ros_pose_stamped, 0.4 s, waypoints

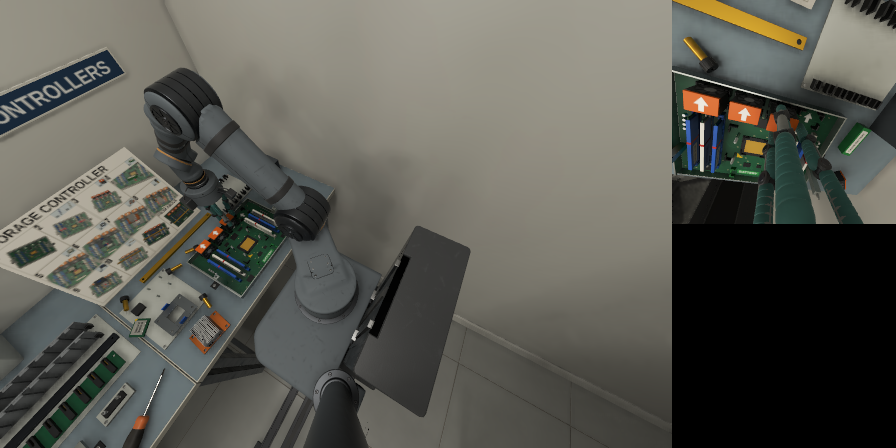R 535 -76 56, -2 0 -100, 87 -50 -2, 36. Base. Camera -27 110 752, 25 -44 -86, -87 -49 0
pose: {position: {x: 0.5348, y: -0.0755, z: 0.0561}, orientation: {x: -0.865, y: -0.502, z: 0.007, w: 0.005}}
gripper: {position: 0.0358}
base: {forward: 0.0000, left: 0.0000, turn_left: 0.000}

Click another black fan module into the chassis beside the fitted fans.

pose: {position: {x: 0.5340, y: -0.0756, z: 0.0362}, orientation: {x: -0.865, y: -0.502, z: 0.007, w: 0.005}}
gripper: {position: 0.0281}
base: {forward: 0.0000, left: -0.0001, turn_left: 0.000}
